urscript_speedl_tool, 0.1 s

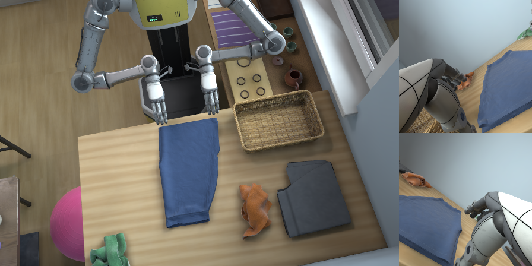R -219 1433 684, 11 82 -56, 16 -57 -81, 104, tips 9 -11 133, 25 112 135, 7 113 136, -11 113 132. L -8 1434 724, 10 83 -55, -15 56 81, 104, tips 9 10 133, 25 -110 136, 7 -112 135, -11 -113 132. Base. Camera 1534, -3 92 38, 100 4 0

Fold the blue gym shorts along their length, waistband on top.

speedl(in_tool([-0.003, -0.056, 0.083, 0.00, 0.00, 0.00]), a=5) # right
rq_move(0) # right
set_thumb([0.000, 0.000, 0.000]) # right
set_index([0.000, 0.000, 0.000]) # right
set_middle([0.000, 0.000, 0.000]) # right
set_ring([0.000, 0.000, 0.000]) # right
speedl(in_tool([-0.001, 0.053, 0.087, 0.00, 0.00, 0.00]), a=5) # left
rq_move(1) # left
set_thumb([0.000, 0.000, 0.000]) # left
set_index([0.000, 0.000, 0.000]) # left
set_middle([0.000, 0.000, 0.000]) # left
set_ring([0.000, 0.000, 0.000]) # left
set_base([0.000, 0.000, 0.00])
